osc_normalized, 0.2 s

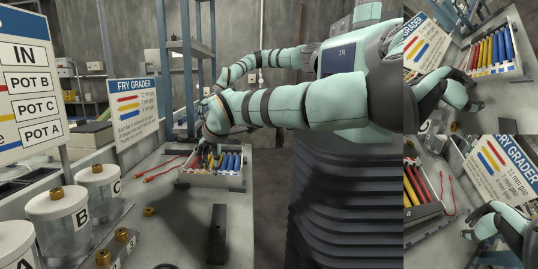R 488 -226 1043, 0 0 -100, 98 19 0, 16, tips 13 25 105, 18 53 105, 3 54 105. L 475 166 981, 0 -1 -100, -52 85 -1, 42, tips 13 -12 104, 18 -67 106, 3 -67 105. Base. Camera 460 731 1229, 6 -96 -26, -100 -5 -4

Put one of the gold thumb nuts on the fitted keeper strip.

[0.000, 0.000, 0.000, 0.000, 0.000, 0.000, 0.60, 0.000, 0.000, 0.000, 0.000, 0.000, 0.000, 0.000, 0.000, 0.000, 0.030, 0.291, 0.004, 0.005, -0.009, 0.149, -0.07, 0.000, 0.000, 0.000, 0.000, 0.000, 0.000, 0.000, 0.000, 0.000, 0.000, 0.000, 0.000]
